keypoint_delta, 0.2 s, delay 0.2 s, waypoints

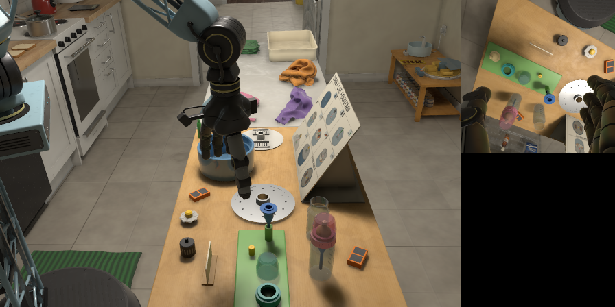R -26 501 788, 0 100 0, -33 0 94, 152, tips 0 -89 176, 30 87 179, 0 87 179, -30 87 179. Base. Camera 804, -2 51 86, 100 5 0

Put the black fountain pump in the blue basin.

R455565518478501524522501477t500515499i500483499m500483499r500483499
